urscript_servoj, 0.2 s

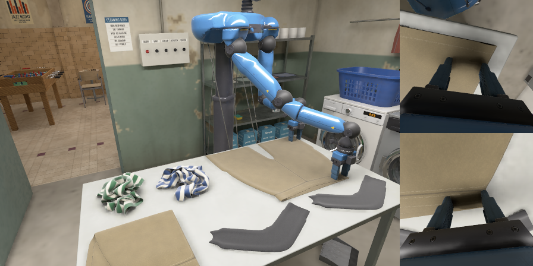R joints 4 44 37 0 -80 26, 662 -261 855, 0 -1 -100, 50 86 0, 56. L joints -30 -2 106 0 -103 0, 373 44 854, 1 0 -100, 51 86 0, 54. Torso joints 739. Base. Camera 701 -1372 1476, -56 73 -39, 80 59 -3
servoj([0.0757, 0.7615, 0.6458, -0.0054, -1.4038, 0.4543]) # right
rq_move(103) # right
servoj([-0.5279, -0.0404, 1.8472, 0.0006, -1.8020, -0.0024]) # left
rq_move(108) # left
set_torso([0.739])
set_base([0.000, 0.000, 0.0000])

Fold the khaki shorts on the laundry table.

servoj([0.0771, 0.7750, 0.6044, -0.0019, -1.3800, 0.4523]) # right
rq_move(106) # right
servoj([-0.5270, -0.0376, 1.8369, -0.0002, -1.7982, -0.0033]) # left
